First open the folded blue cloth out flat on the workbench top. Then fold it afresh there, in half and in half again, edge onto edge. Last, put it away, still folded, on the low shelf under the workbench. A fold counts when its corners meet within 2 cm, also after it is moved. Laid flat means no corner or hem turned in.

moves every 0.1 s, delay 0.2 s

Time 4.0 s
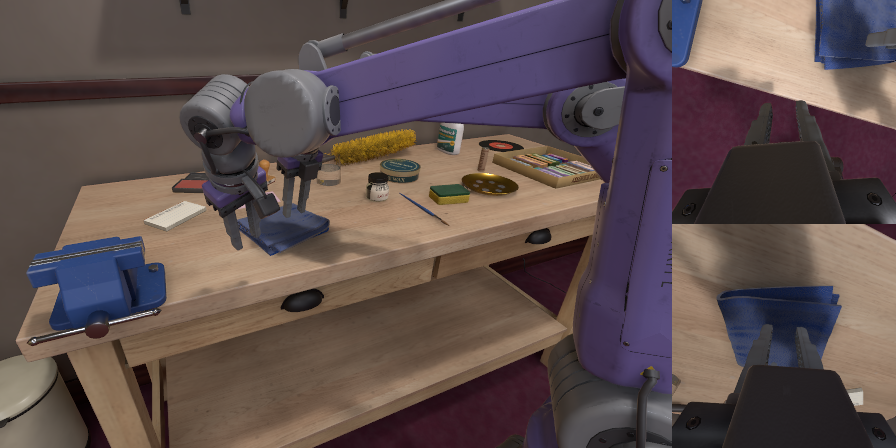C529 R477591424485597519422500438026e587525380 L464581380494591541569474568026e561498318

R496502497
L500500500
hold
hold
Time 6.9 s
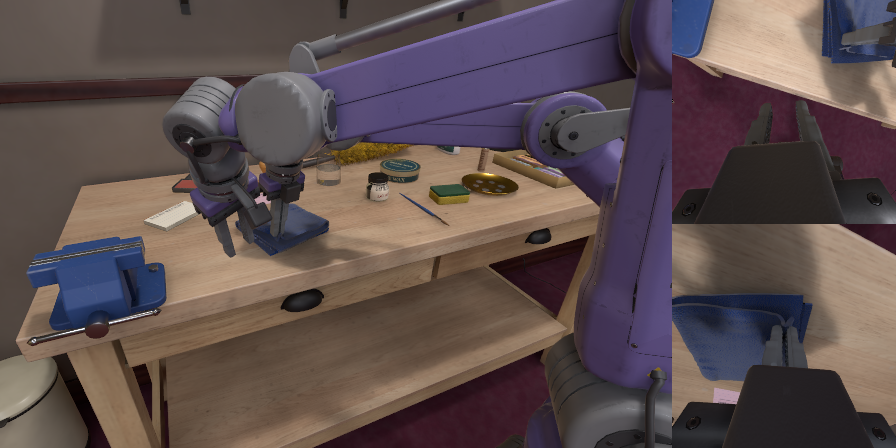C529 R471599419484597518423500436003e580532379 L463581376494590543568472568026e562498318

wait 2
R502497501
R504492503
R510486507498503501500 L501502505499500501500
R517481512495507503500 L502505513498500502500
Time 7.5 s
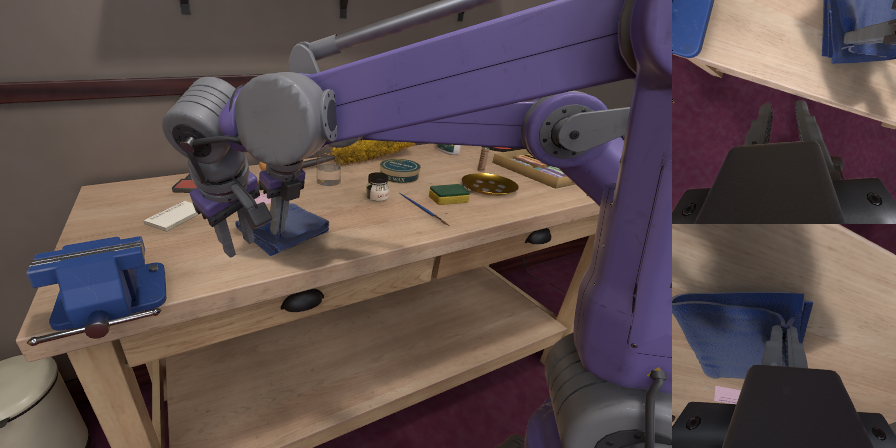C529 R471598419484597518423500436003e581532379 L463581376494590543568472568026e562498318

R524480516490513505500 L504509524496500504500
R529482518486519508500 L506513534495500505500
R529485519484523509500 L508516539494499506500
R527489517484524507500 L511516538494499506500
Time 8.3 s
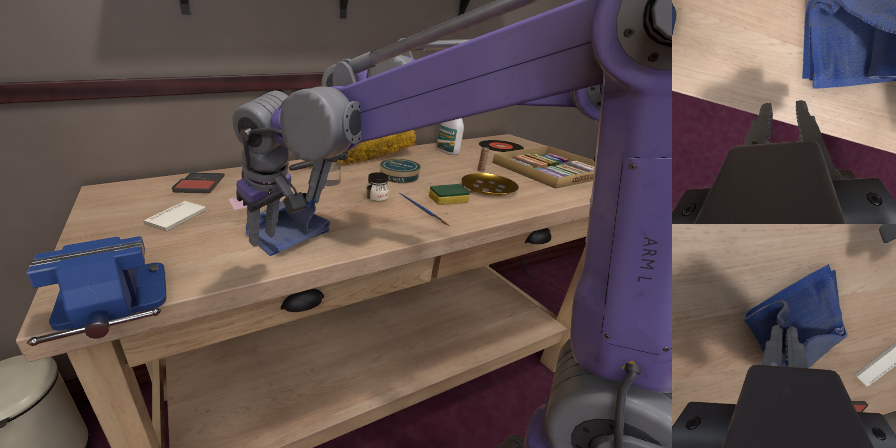C529 R490585431472596497406472481003e599517384 L468590398483593531569489571026e559499321

R511500508489517501500 L514510525497500503500
R507500506493512501500 L510506516498500503500
R504500503496507500500 L505503508
L502501503
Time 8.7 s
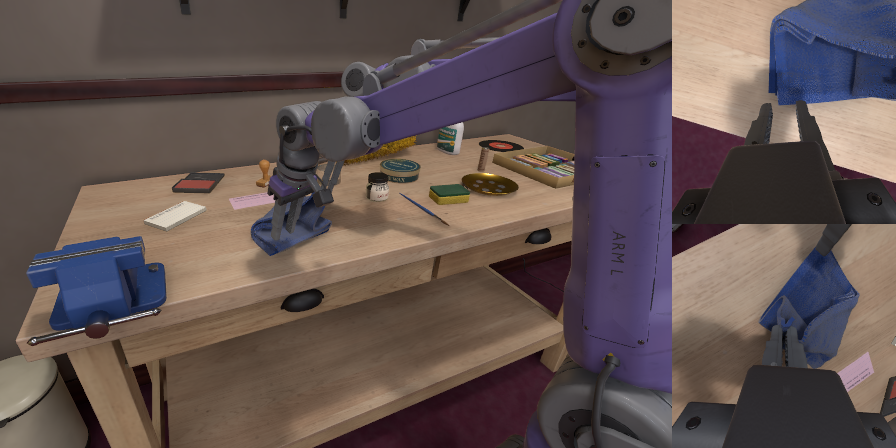C529 R496585436468594488406470517003e602516387 L475595411477594525570498572026e556500325

hold
hold
hold
hold
hold
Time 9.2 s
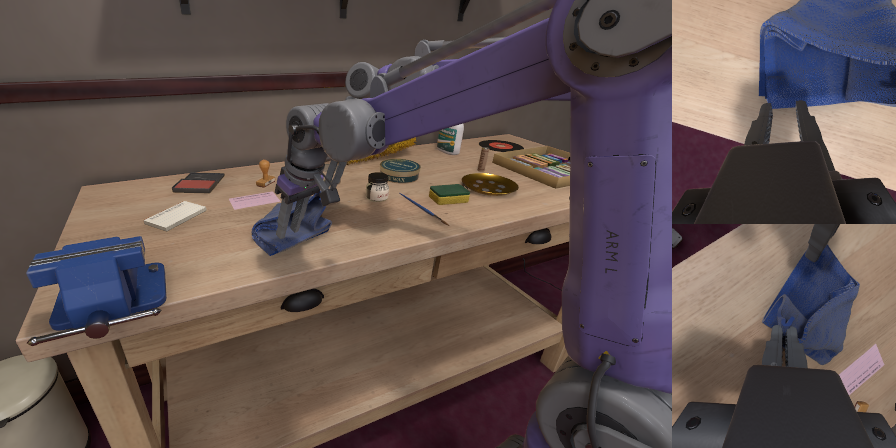C529 R497585437467594487407471523003e603516387 L477596413475594524570500572026e556500326

hold
L497506503499500500500
L494511506
L494515507
L495516506
R500500500 L497514503
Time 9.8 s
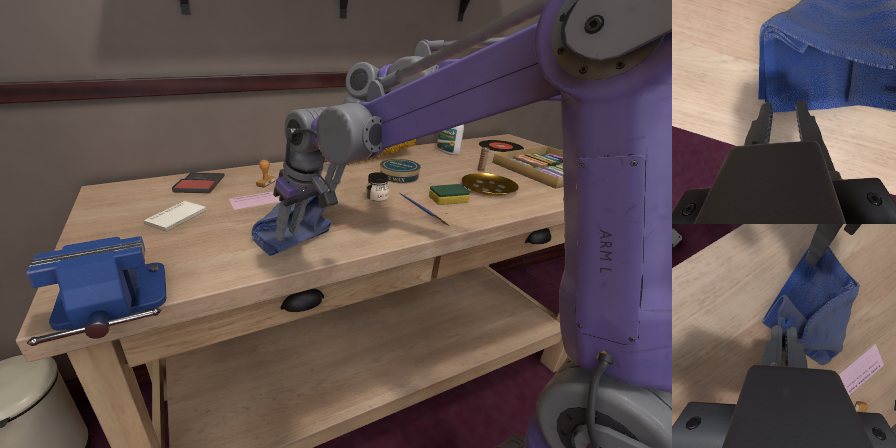C529 R497585437467594487407471523003e603516387 L476598415475594524570500572026e554501328

L499511501500500500494
L500506501
L501502501500500500490
L501500501500500500490
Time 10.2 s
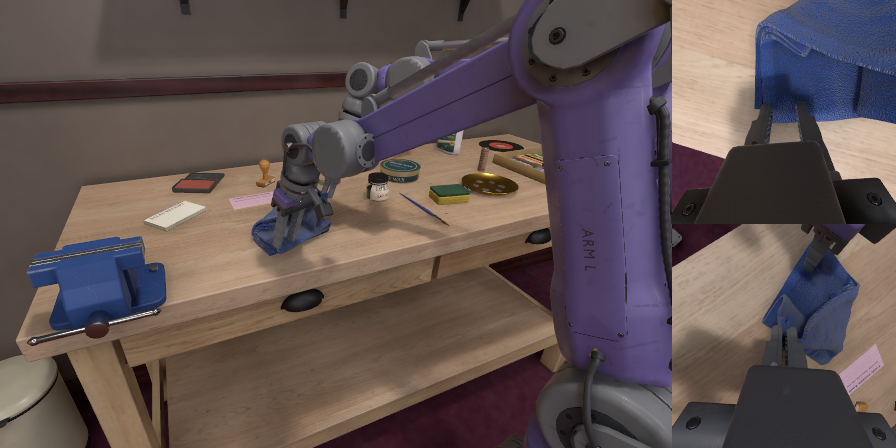C529 R496585437467594487407471523003e603516387 L474605416475594524570500572022e551503331

L501500501500500500494
L501500501500500500495
L501500501
L501500501
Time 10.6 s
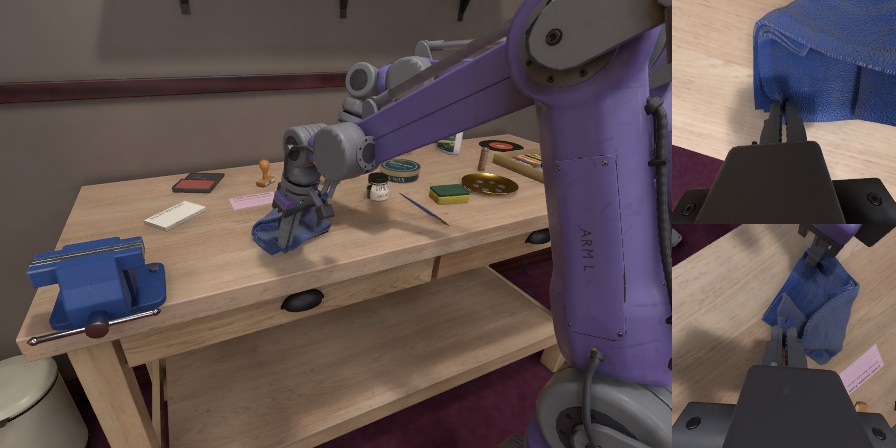C529 R497585437467594487407471523003e603516387 L475605417475594524570500572004e551503332

L501500501
L501500501
L502499501
L502493501
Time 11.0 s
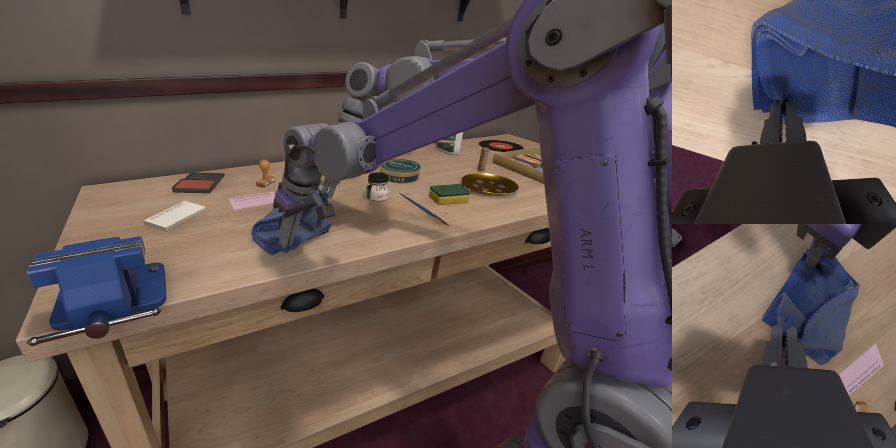C529 R496585437467594487407471523003e603516387 L475605417475594524570500572004e551503332

L502486501
L502483501
L502484502
L501491501
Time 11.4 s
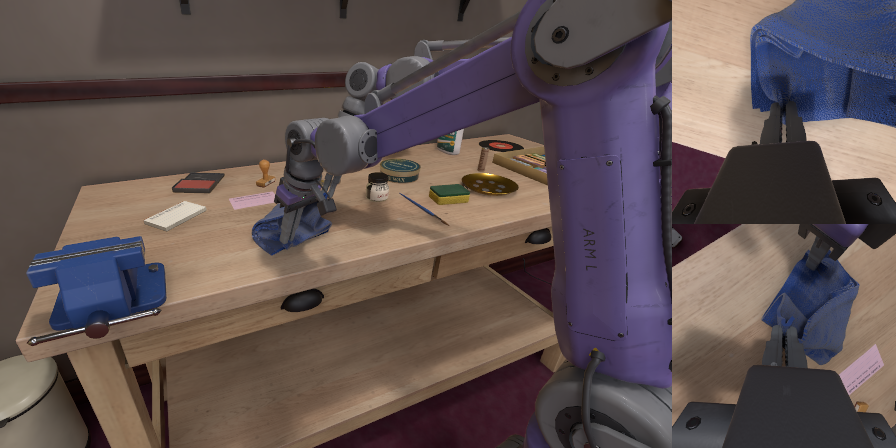C529 R496585437467594487407471523003e603516387 L476602417475594524570500572004e553502331

L500497500
hold
hold
R502497500499504501500 L500497499
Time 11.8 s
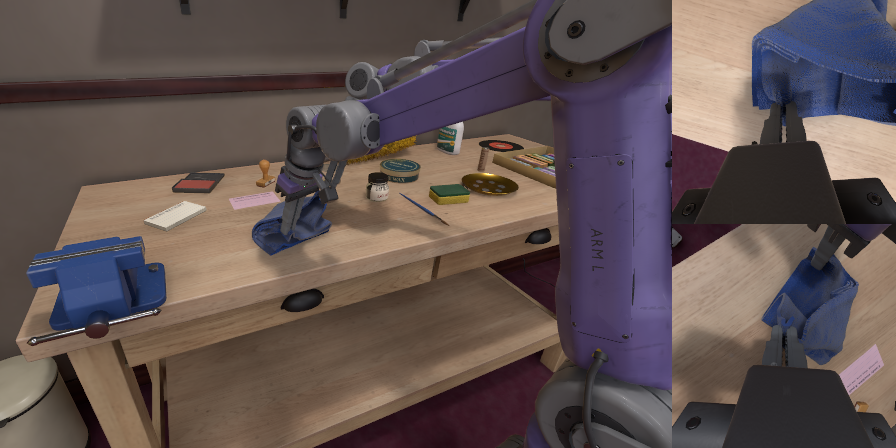C529 R496585437467594487407471523003e603516387 L476597418475594524570500572004e554502329

R504492499498510501500 L499492497501501499500
R508485497496519501500 L499484494502502499500
R511480495494527501500 L499478492502502499500
R514476495492533502500 L499473491502502499500
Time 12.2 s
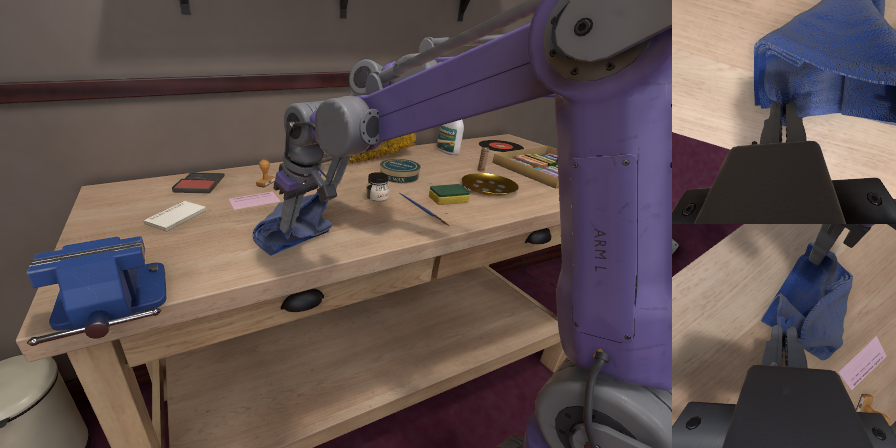C529 R498583437465593488411471534003e605514386 L476595417476594525570499571004e554501328

R515473495491536502500 L498471490502503499500
R515472494491538502500 L499470489502503499500
R515472493491538502500 L499470488502503499500
R517471492491538502500 L499469487503503499500
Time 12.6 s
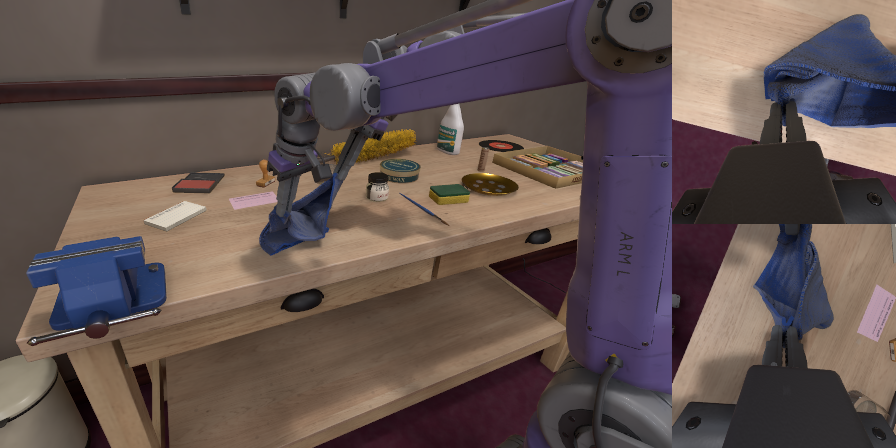C529 R504572434458591497440475576003e615507380 L475583413479594528573496568004e558499323

R518471492491539502500 L499468486503503498500
R519471490491539502500 L500469485502504498500
R519472488491539502500 L500469483502504499500
R520472486491539502500 L500469482503503499500
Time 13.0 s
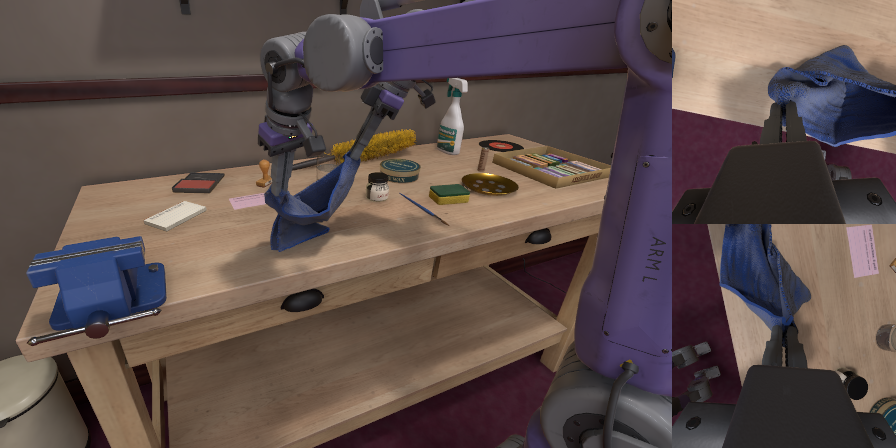C529 R511559431457590509493486599003e626501372 L475569407483593533576491565004e563498318

R521472485491539503500 L501470481503503499500
R523472483491539503500 L503470479502503499500
R525472479491538502500 L504470476502503498500
R527474473491536502500 L505471471502503498500
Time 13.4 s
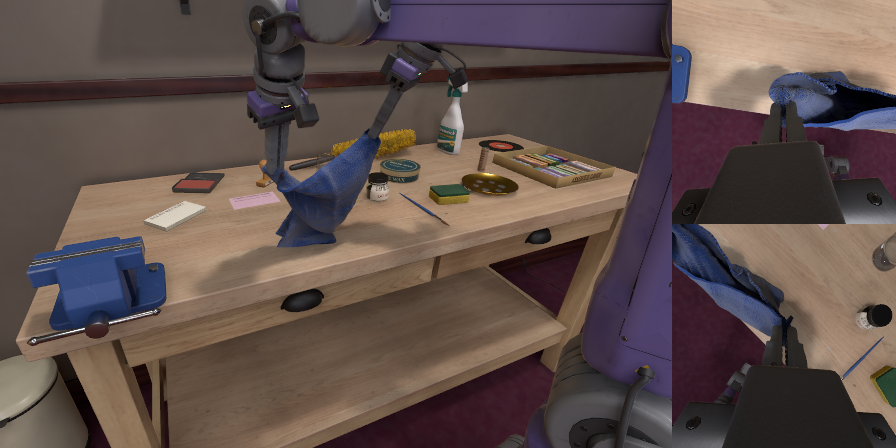C529 R520546424463590521549500587003e635498366 L475555399486592537579488560004e567497315

R529476467491534502500 L507473467502503499500
R528480466493528502500 L509478467502502499500
R525484469495522501500 L509483470501501499500
R517490477496515501500 L506489478501501500500
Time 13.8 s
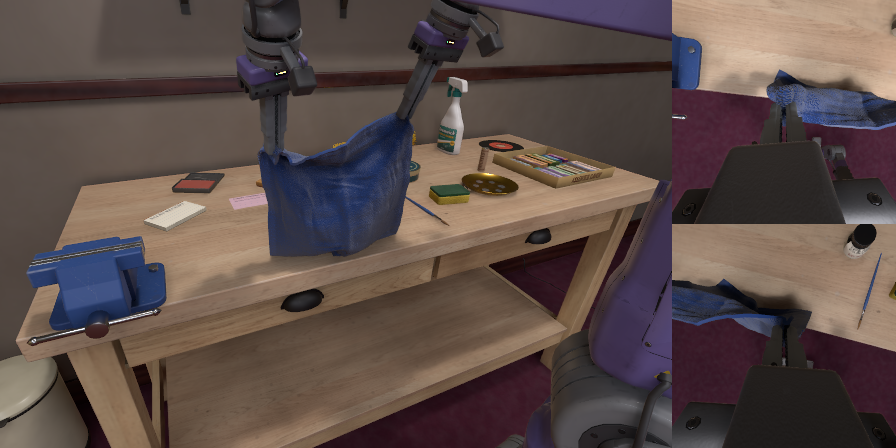C529 R533535412473592527586511551003e644497363 L478543385490591540581484556004e574497312

R510494486497509500500 L503494487
R505497494498505500500 L501497494
hold
hold
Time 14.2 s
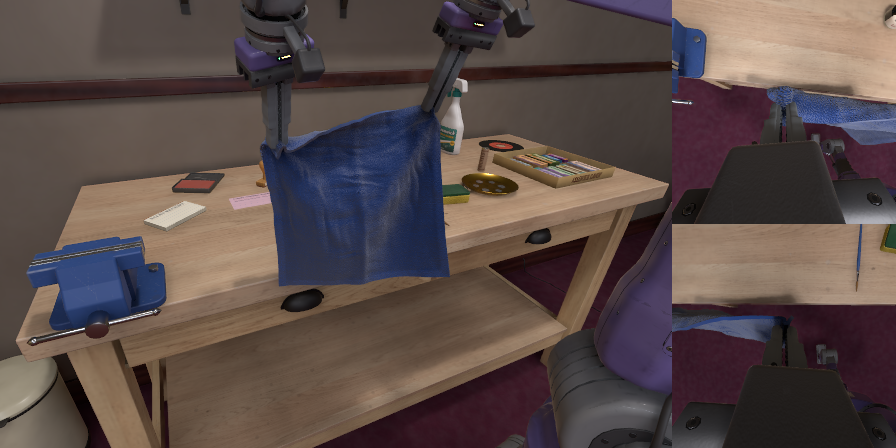C529 R539531403477593527594514533003e650497362 L480538377490590542582483555004e580497310

hold
hold
hold
hold
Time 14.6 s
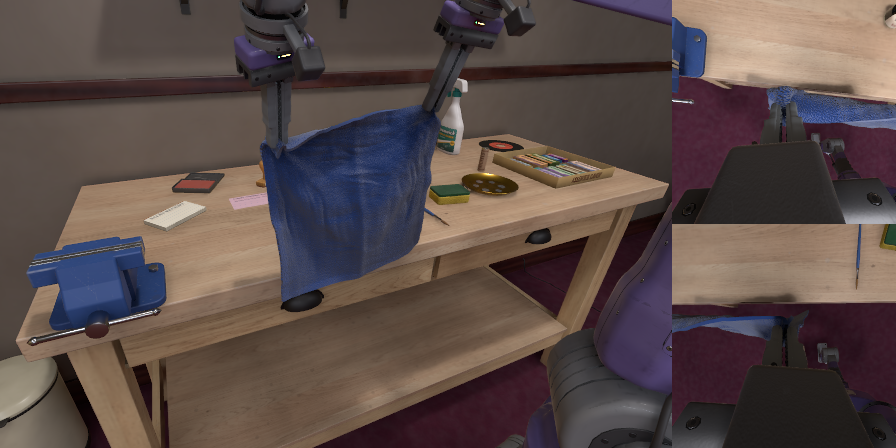C529 R539531403477593527594514532003e650497362 L480538377490590542582483555004e580497310

hold
hold
hold
hold
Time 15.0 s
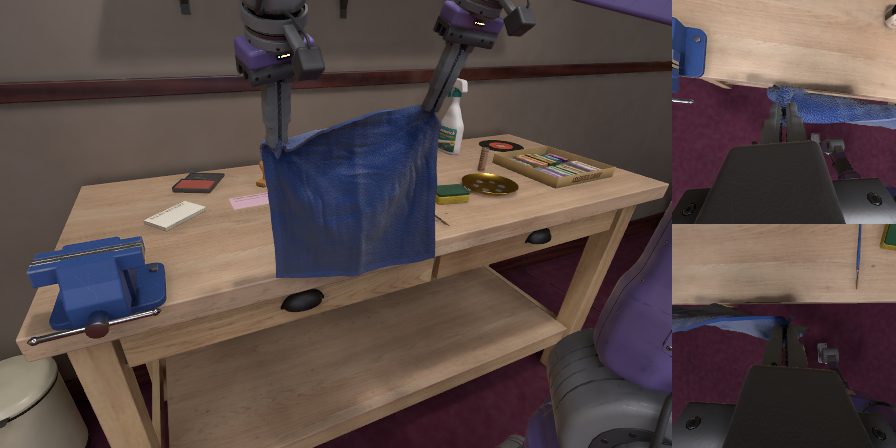C529 R539531403477593527594514532003e650497362 L480538377490590542582483555004e580497310

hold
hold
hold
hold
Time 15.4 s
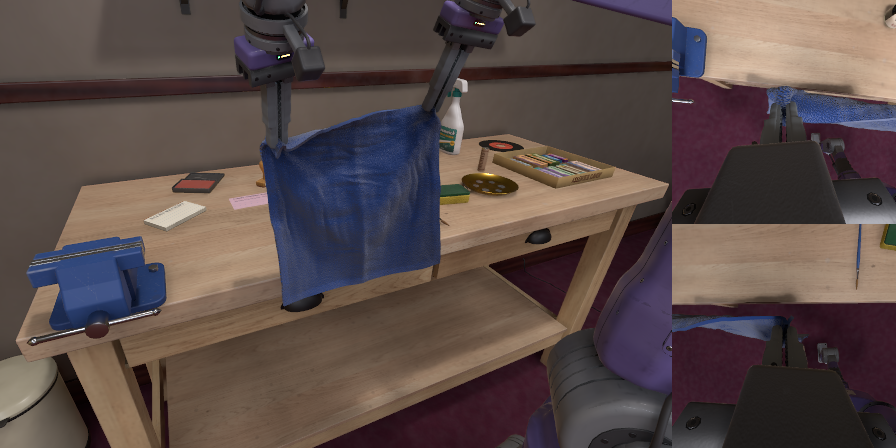C529 R539531403477593527594514532003e650497362 L480538377490590542582483555004e580497310

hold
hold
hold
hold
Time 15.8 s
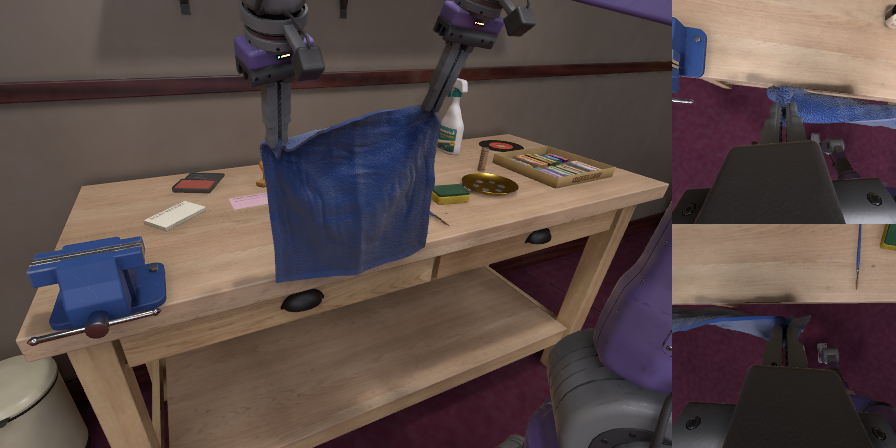C529 R539531403477593527594514532003e650497362 L480538377490590542582483555004e580497310

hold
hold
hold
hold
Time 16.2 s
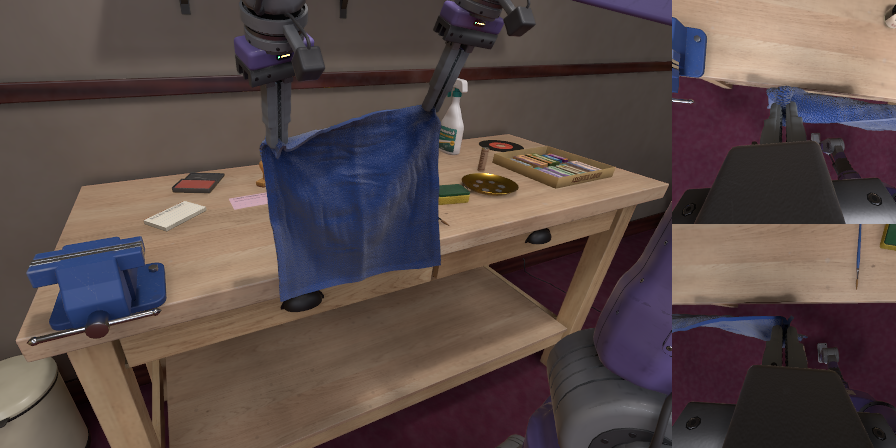C529 R539531403477593527594514532003e650497362 L480538377490590542582483555004e580497310

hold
R499507501 L500506501500501499500
R499515503 L499514502
R498528505 L498527504500500500500
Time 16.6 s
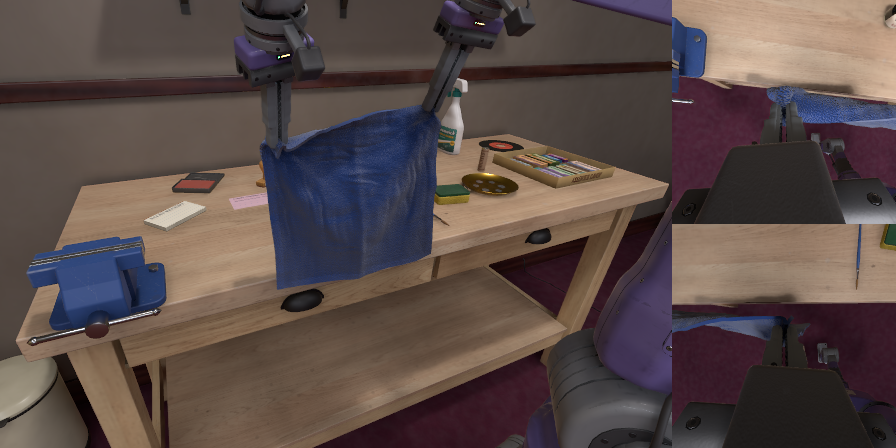C529 R539531403477593527594514532003e650497362 L480539377490590542582483555004e580497310

R496540508 L497539506
R494549513 L495547511
R491553519501500499500 L492550516499501501500
R487551528 L489547523499502501500
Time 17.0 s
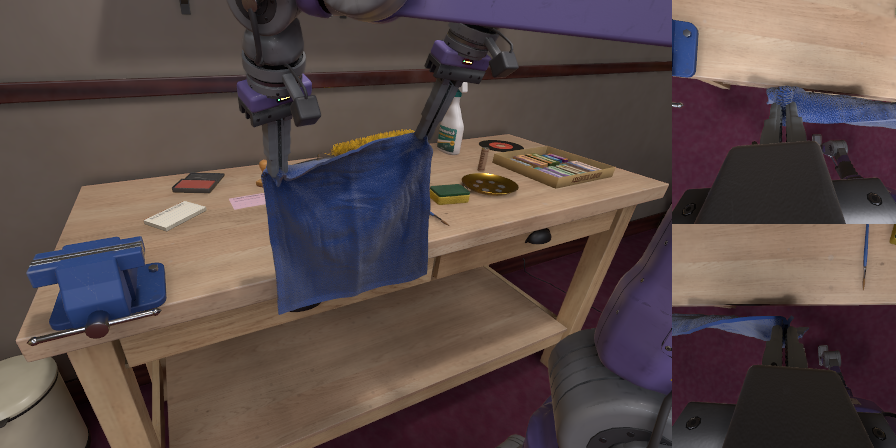C529 R538546406477593527594514532003e652497361 L479552379491590542582483555004e580497310

R484546537501500499500 L486541530499502501500
R481539544502500498500 L484533537498503502500
R479533548503500498500 L482527541498504503500
R478529550503500498500 L481524542498504503500
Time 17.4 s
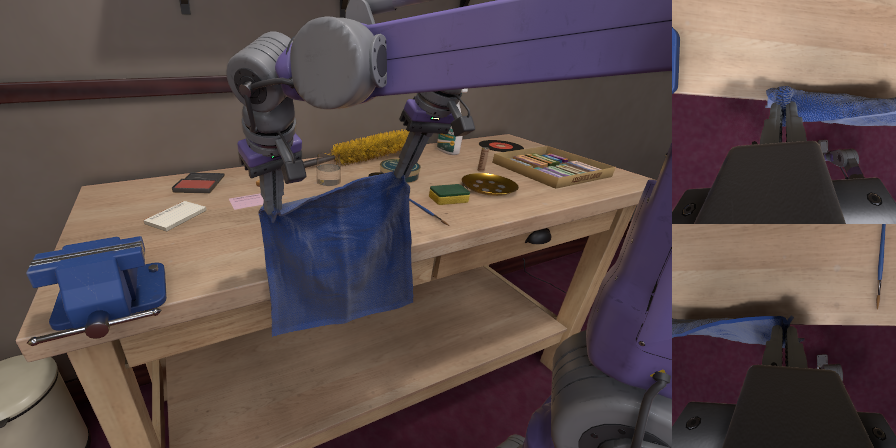C529 R532567419478593529594512533003e644497363 L474572390490591541584485553004e571497313

R478528550503500498500 L481522542498503503500
R478527549503500498500 L481521542498503503500
R478526548503500498500 L481520542498504503500
R479525546503499498500 L482519540498504503500
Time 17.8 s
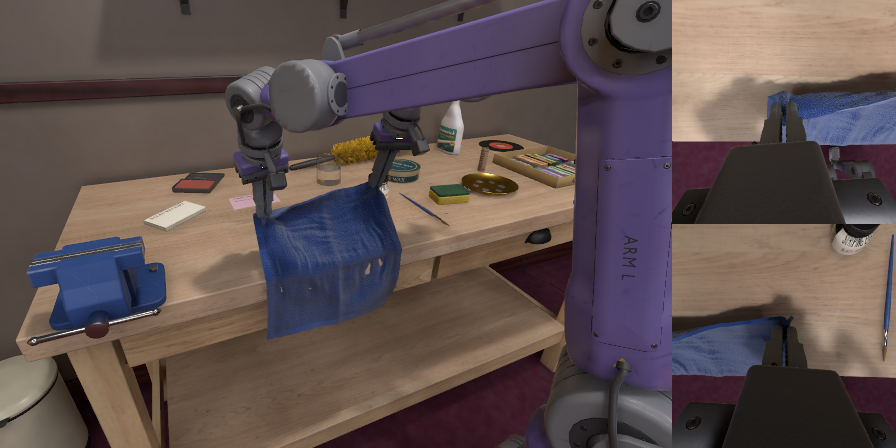C529 R522581441481593532594508534003e626501371 L466583409488592538587491549004e556500323

R481524544502499498500 L482518539499503503500
R483523541502500498500 L483516538499503503500
R483521538503500499500 L484515536499503502500
R483520536503500499500 L484515535499502502500
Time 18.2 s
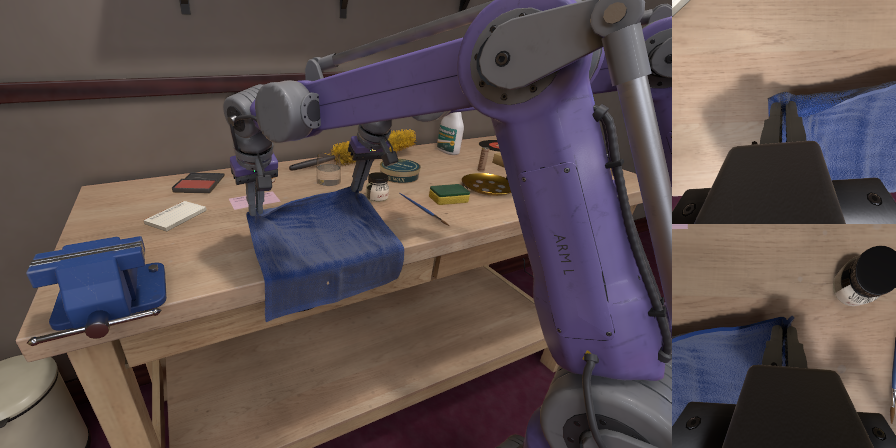C529 R514592461484592535594504535003e610510382 L458591427487592536590496544004e543507336

R485520535502500498500 L484514535499502502500
R486518531 L486512532499502502500
R488515527 L488510527
R492510520501500500500 L491507519500501501500
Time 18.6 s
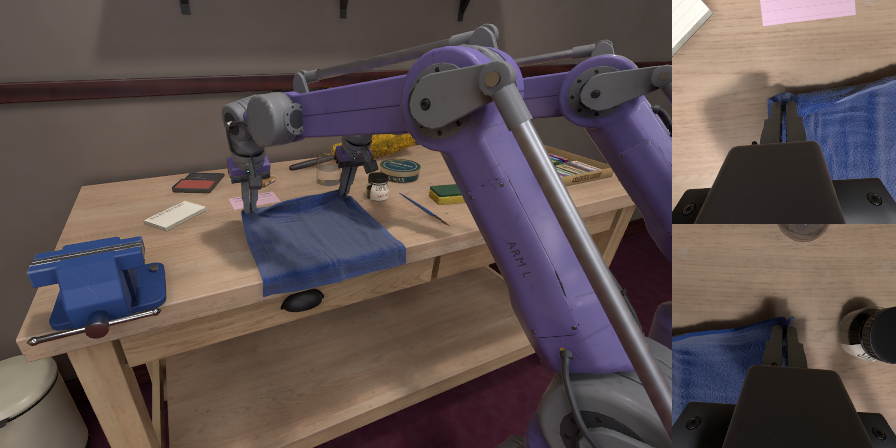C529 R506601477486592537594500535003e599521392 L451598443486593534591499541004e533517347

R494506513501500500523 L494504513500500501531
R496502506 L497501508
R498500502 L499499504
L500498503
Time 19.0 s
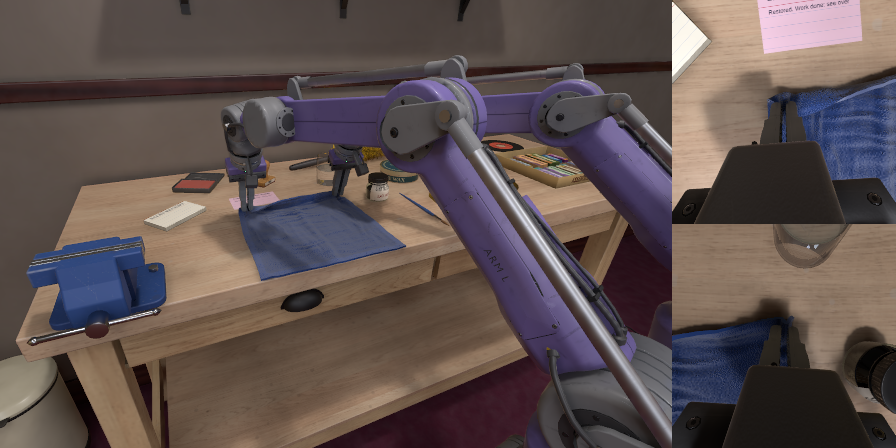C529 R503605485486591538594500535014e593530398 L448600451485593534591500541004e528526354

R500498499 L499498503
R500497499 L499497503
R500495500 L499496503500500500491
R501493499500499500500 L498495502
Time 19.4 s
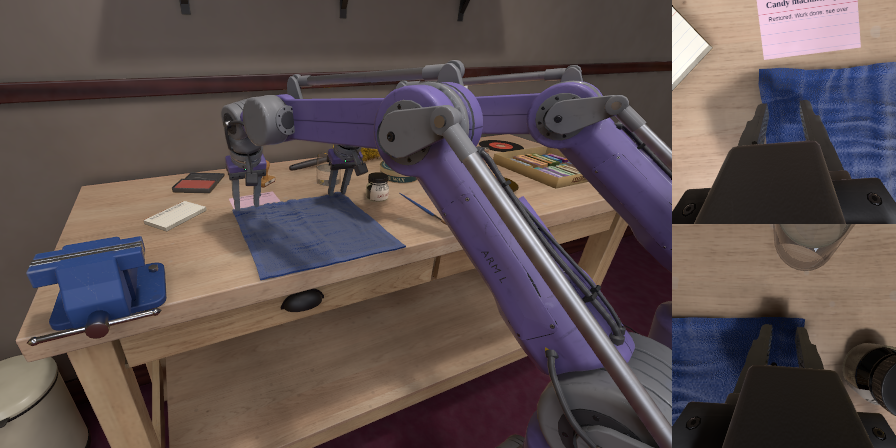C529 R503604485486591538594500535026e593531398 L447600452485593534591500541035e527527355

R503491498 L498494501
R504486497499499500500 L497490501501500500500
R506480495498498499500 L495487502502500501500
R507477494498497499500 L494485502502500501500
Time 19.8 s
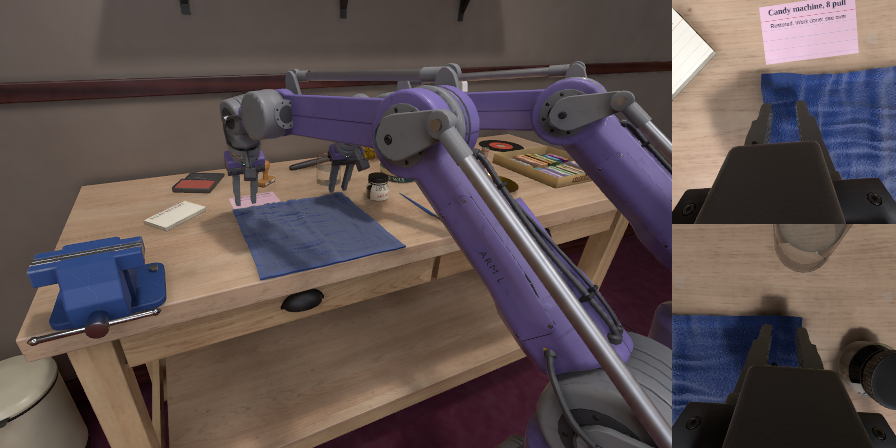C529 R503601484485591538593500536026e594530398 L447597453485593534591500541026e527528356

R507479495 L495485502
R505484497499498500500 L496489501501500501500
R503489498 L497493501
L499497501501500500500
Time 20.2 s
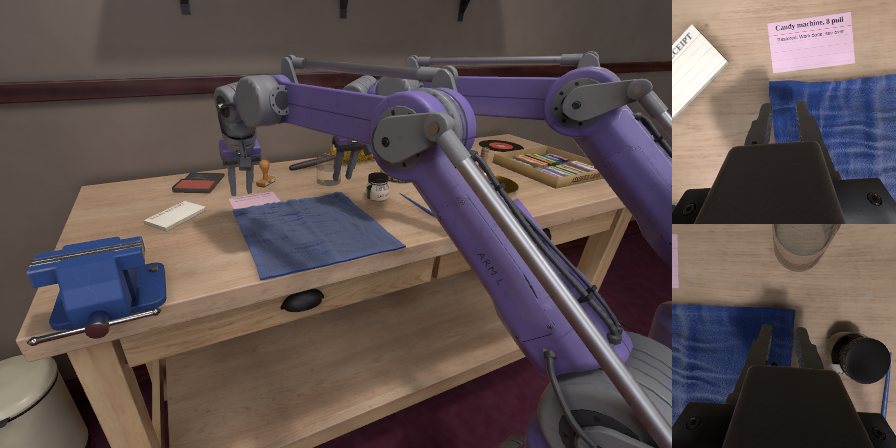C529 R506592482485592535592500539026e597526396 L444591454484592536591500541026e526529356

hold
R500500500 L500500500
hold
L500501500
R498504502 L499504503
R496509505 L498509506499500500500
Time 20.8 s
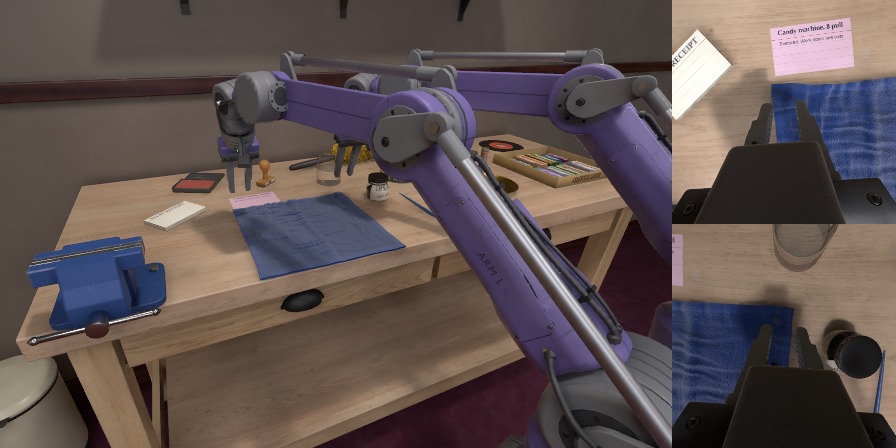C529 R507590482485593534592500540026e598525396 L444589454483591537591500541026e526529356

R494516509 L496516511
R492522512 L494522514498500499500
R491524512 L494524515
R491523511 L494523514499500499500
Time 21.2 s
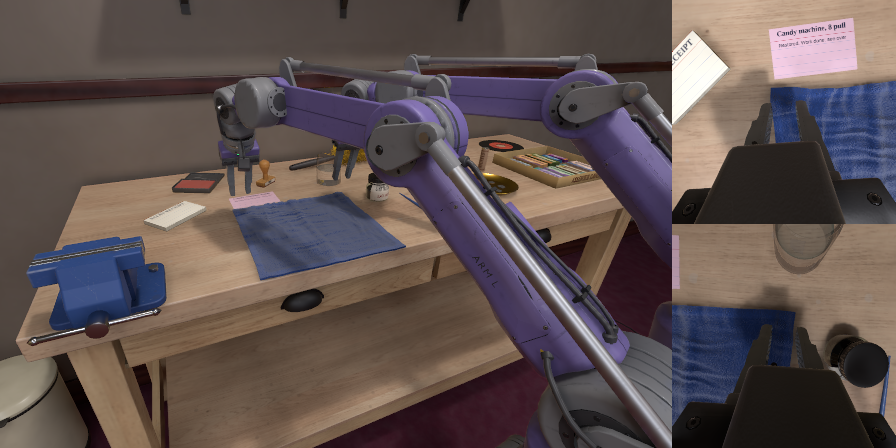C529 R505593484485593534592500540026e596528397 L443593457483592537591500541026e524533358

R494519509 L496519510
R496515506 L497515506
R498511503 L499511504
R499508502500500500493 L499508502499500500493
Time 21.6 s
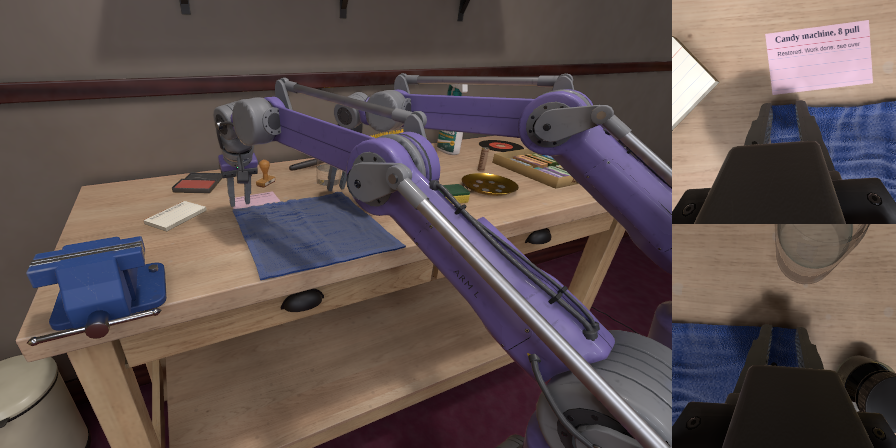C529 R502603489485593534592500540026e591535401 L441603462485593535591500541026e520545364

R500505501 L500505501
R500502499500500500490 L501502500500500500490
R500501499500500500490 L501501499
R500501499500500500492 L500501499500500500494
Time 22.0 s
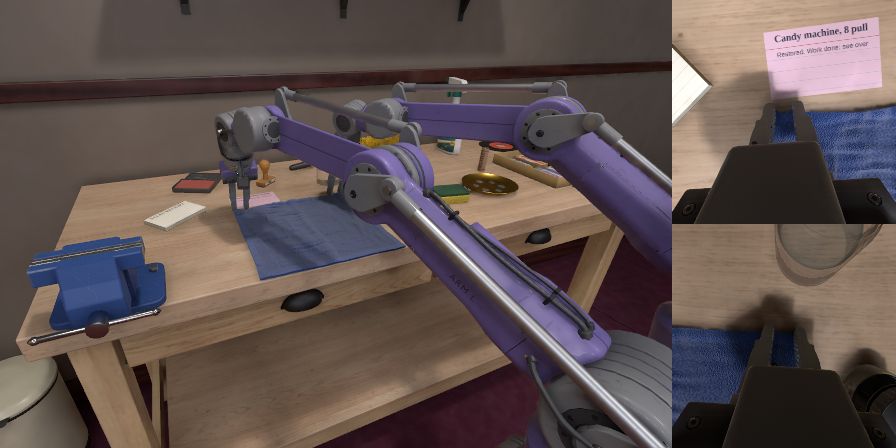C529 R501607490485593534592500540019e591537402 L440607464485593534591500541019e519548365

R500501499500500499495 L499501499500500500494
R501501499 L500501498
hold
R500501499 L500501498
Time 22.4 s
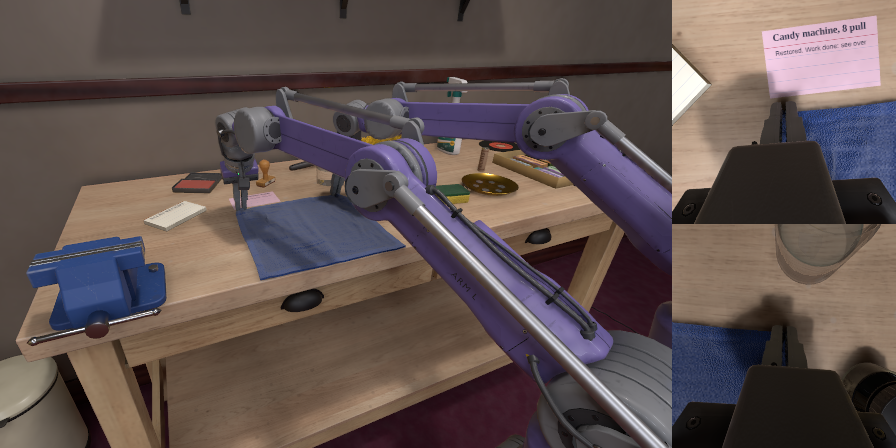C529 R501607489485593535592500540003e591537402 L441607463485593534591500541004e519546365

R500501498
R501501498500500500490 L500501498
R502497497 L501496496
R503490494 L502490494
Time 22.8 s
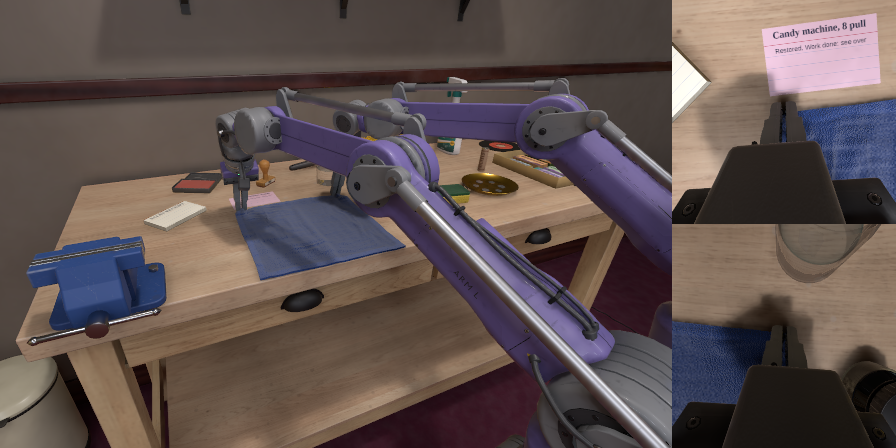C529 R502607489485593535592500540003e591536402 L441607463485593534591500541004e520545364

R504481490 L503482491
R505476488 L505476488
R505479490 L505479489
R504486494 L503486493
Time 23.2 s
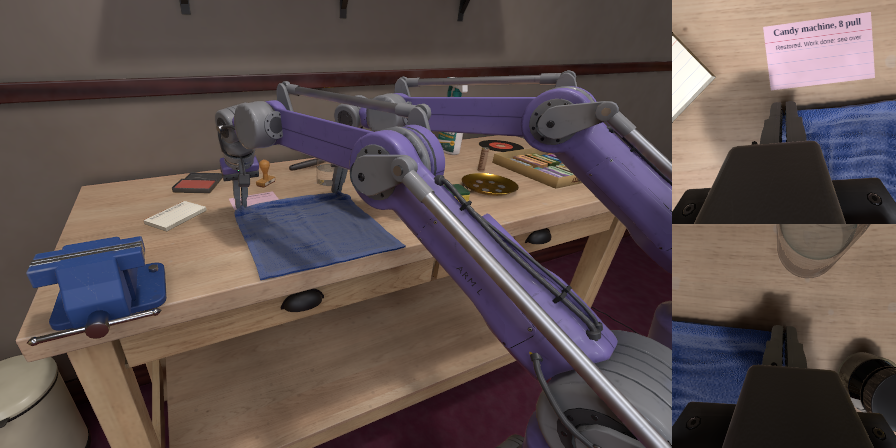C529 R503602486485593535592500540003e593532400 L442603460485593534591500541004e521540362

R501494497 L501494497
R500498499
L499500500
hold
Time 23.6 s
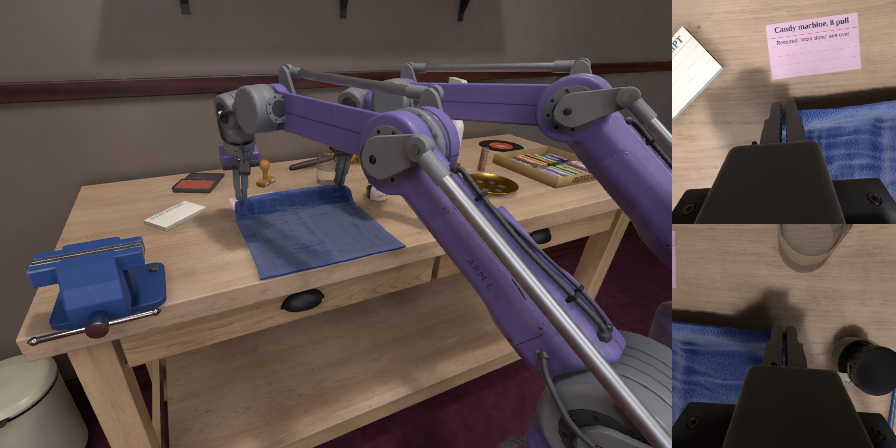C529 R504596483485593535592500540003e595528397 L443596457485593534591500541004e523535359

hold
R502497496502499501500 L502497496502501501500
R505493491504498502500 L504493491505502502500
R509486481508497505500 L508485481509503503500
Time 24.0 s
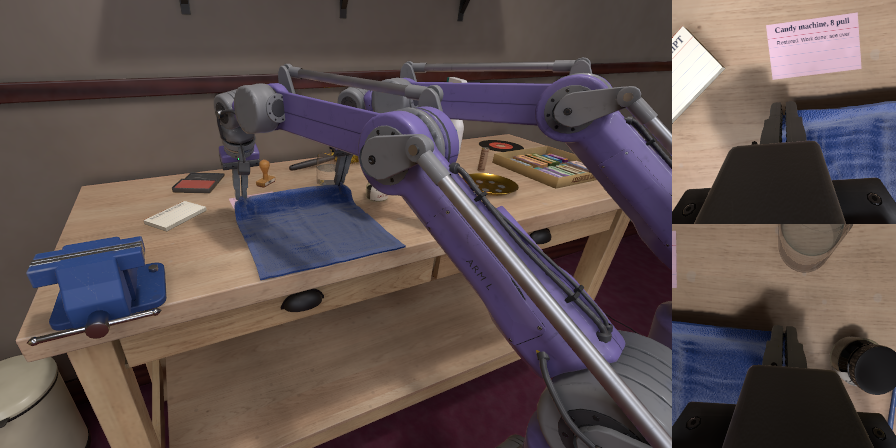C529 R504596483485593535592500540003e595528397 L443596457485593534591500541004e523535359

R513481473511496507500 L512480474512504504500
R517480466514495508500 L516479467515504505500
R519482462515495508500 L518482463516505505500
R520488459515495508500 L519488460516506505500
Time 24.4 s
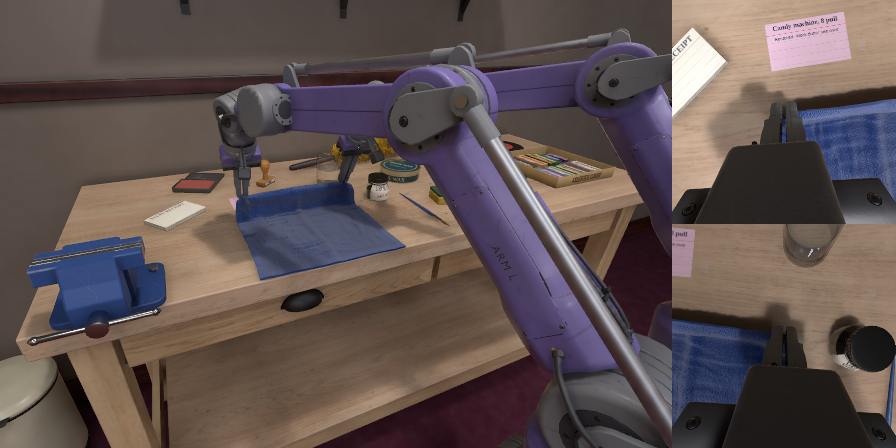C529 R507590476477587544590501544003e605515388 L446590450483587546593499536004e531520349

R520495458514495508500 L519495460516505505500
R519502459513495508500 L519502461515505505500
R519506461512495507500 L518506462513505504500
R518510464510496505500 L516511465511504503500
